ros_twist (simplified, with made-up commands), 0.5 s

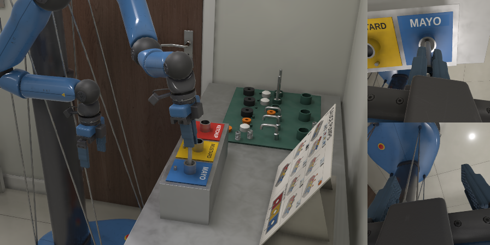R 162 -215 92, 0 0 -100, 0 -100 0, 94. L 501 -245 232, 17 -2 -98, -12 -99 0, 11. Base. Camera 892 -1373 925, -30 83 -47, 94 35 1

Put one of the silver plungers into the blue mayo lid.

right_twist: {linear: {x: 0.000, y: 0.000, z: 0.000}, angular: {x: 0.00, y: 0.00, z: 0.00}}
right_gripper: {position: 0.094}
left_twist: {linear: {x: 0.000, y: 0.000, z: -0.073}, angular: {x: 0.00, y: 0.00, z: 0.00}}
left_gripper: {position: 0.000}
cmd_vel: {linear: {x: 0.000, y: 0.000}, angular: {z: 0.000}}
